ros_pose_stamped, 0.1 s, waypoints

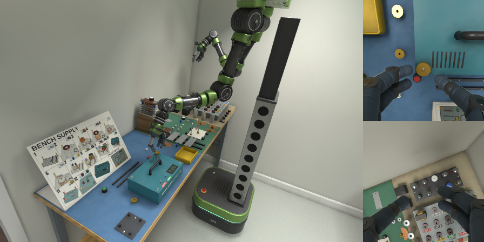R 534 -265 1243, 37 -4 -93, -26 -96 -6, 42, tips 0 -30 145, 12 29 147, -12 29 146. L 331 627 926, 0 -3 -100, 9 100 -3, 33, tips 0 25 146, 12 -24 147, -12 -25 146. Base. Camera -145 1382 1556, 37 -81 -46, -88 -46 9
right_pose: {position: {x: 0.5339, y: -0.2654, z: 1.2430}, orientation: {x: -0.973, y: 0.133, z: -0.190, w: 0.006}}
right_gripper: {position: 0.0417}
right_thumb: {thumb_x: 0.0000, thumb_y: -0.0299, thumb_z: 0.1453}
right_index: {index_x: 0.0115, index_y: 0.0290, index_z: 0.1469}
right_middle: {middle_x: -0.0115, middle_y: 0.0288, middle_z: 0.1464}
left_pose: {position: {x: 0.3311, y: 0.6271, z: 0.9259}, orientation: {x: 0.043, y: 0.999, z: -0.017, w: 0.000}}
left_gripper: {position: 0.0327}
left_thumb: {thumb_x: 0.0000, thumb_y: 0.0254, thumb_z: 0.1458}
left_index: {index_x: 0.0115, index_y: -0.0241, index_z: 0.1467}
left_middle: {middle_x: -0.0115, middle_y: -0.0247, middle_z: 0.1464}
base: {forward: 0.0000, left: 0.0000, turn_left: 0.000}

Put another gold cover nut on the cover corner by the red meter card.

right_pose: {position: {x: 0.5341, y: -0.2653, z: 1.2429}, orientation: {x: -0.973, y: 0.133, z: -0.190, w: 0.006}}
right_gripper: {position: 0.0408}
right_thumb: {thumb_x: 0.0000, thumb_y: -0.0301, thumb_z: 0.1453}
right_index: {index_x: 0.0115, index_y: 0.0287, index_z: 0.1469}
right_middle: {middle_x: -0.0115, middle_y: 0.0286, middle_z: 0.1462}
left_pose: {position: {x: 0.3501, y: 0.6248, z: 0.9261}, orientation: {x: -0.160, y: 0.987, z: -0.013, w: -0.004}}
left_gripper: {position: 0.0334}
left_thumb: {thumb_x: 0.0000, thumb_y: 0.0259, thumb_z: 0.1458}
left_index: {index_x: 0.0115, index_y: -0.0246, index_z: 0.1467}
left_middle: {middle_x: -0.0115, middle_y: -0.0253, middle_z: 0.1464}
base: {forward: 0.0002, left: -0.0007, turn_left: 0.000}
